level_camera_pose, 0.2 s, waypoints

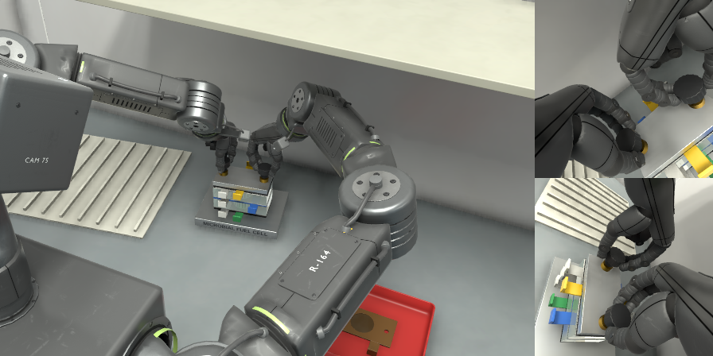R 23 649 854, 2 100 -1, -74 2 67, 21, tips 13 23 104, 20 57 105, 5 57 105, -8 34 54, -18 33 49. L -59 650 872, -1 100 -1, -24 -1 -97, 24, tips 13 -19 105, 21 -55 106, 6 -57 105, -9 -34 56, -18 -33 50. Base. Camera 1575, 2 62 78, 100 -4 0
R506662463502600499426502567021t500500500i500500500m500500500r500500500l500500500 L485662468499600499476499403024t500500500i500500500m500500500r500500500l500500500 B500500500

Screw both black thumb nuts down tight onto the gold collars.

R505662463500600500509500600006t502513496i498491498m500494498r500500498l501500497 L485662468499600499408499461007t500482495i498508497m499508497r500500497l501500498 B501500500
